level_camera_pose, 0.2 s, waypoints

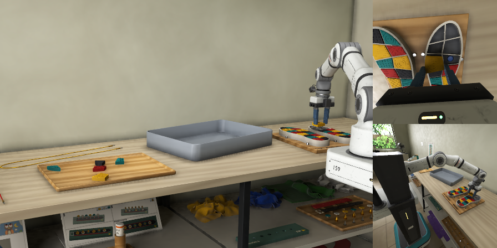R 642 406 2214, -1 100 1, 91 0 41, 48. Base. Camera 492, 0 19 98, 100 -1 0
R661602803499600501591500541048 B500500500

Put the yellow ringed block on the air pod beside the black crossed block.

R661604804499600501591500542045
